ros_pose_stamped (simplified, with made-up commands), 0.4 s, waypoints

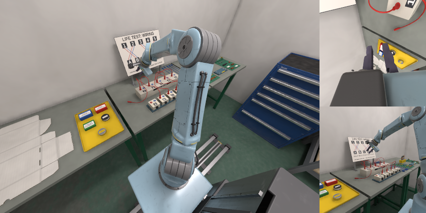R 627 -146 1121, 62 21 -76, -73 -20 -65, 21. Base. Camera 3 138 1497, 54 -40 -74, -60 -80 0
pose: {position: {x: 0.6271, y: -0.1459, z: 1.1211}, orientation: {x: -0.748, y: 0.565, z: -0.195, w: 0.289}}
gripper: {position: 0.0207}
base: {forward: 0.0000, left: 0.0000, turn_left: 0.000}

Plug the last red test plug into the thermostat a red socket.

pose: {position: {x: 0.6206, y: -0.1182, z: 1.1166}, orientation: {x: -0.609, y: 0.716, z: -0.082, w: 0.331}}
base: {forward: 0.0000, left: -0.0002, turn_left: 0.000}
